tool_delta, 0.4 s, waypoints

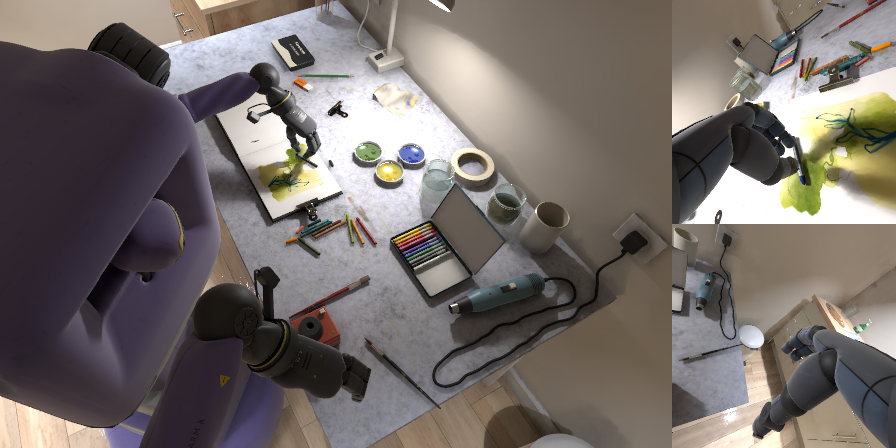R -9 627 169, 0 100 0, 96 0 -29, 83, tips 17 -11 104, 26 92 107, 7 92 107. L -73 865 802, 1 100 -1, -91 1 42, 12, tips 17 -26 105, 26 -54 107, 7 -54 107. Camera 1681, 1 83 55, 100 -1 0

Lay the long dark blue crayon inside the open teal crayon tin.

R500500500500500500500 L502502507499499471501t500500500i500500500m500500500
